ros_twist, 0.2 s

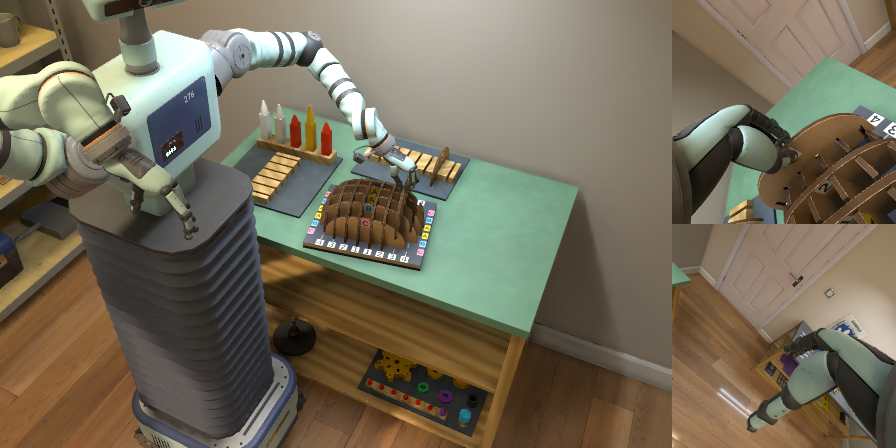R 334 -352 601, 0 0 -100, 100 0 0, 81, tips 13 -10 103, 18 89 104, 3 90 105. L 433 392 161, 10 1 -99, -98 -14 -10, 0, tips 13 -35 103, 18 -48 104, 2 -48 106. Base. Camera 858 -839 1190, -34 66 -67, 89 45 0

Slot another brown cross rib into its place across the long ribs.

right_twist: {linear: {x: -0.005, y: -0.002, z: 0.001}, angular: {x: 0.00, y: 0.00, z: 0.00}}
right_gripper: {position: 0.081}
right_thumb: {thumb_x: 0.000, thumb_y: 0.000, thumb_z: 0.000}
right_index: {index_x: 0.000, index_y: 0.000, index_z: 0.000}
right_middle: {middle_x: 0.000, middle_y: 0.000, middle_z: 0.000}
left_twist: {linear: {x: -0.002, y: -0.003, z: -0.019}, angular: {x: 0.00, y: 0.00, z: 0.00}}
left_gripper: {position: 0.000}
left_thumb: {thumb_x: 0.000, thumb_y: 0.000, thumb_z: 0.000}
left_index: {index_x: 0.000, index_y: 0.000, index_z: 0.000}
left_middle: {middle_x: 0.000, middle_y: 0.000, middle_z: 0.000}
cmd_vel: {linear: {x: 0.000, y: 0.000}, angular: {z: 0.00}}
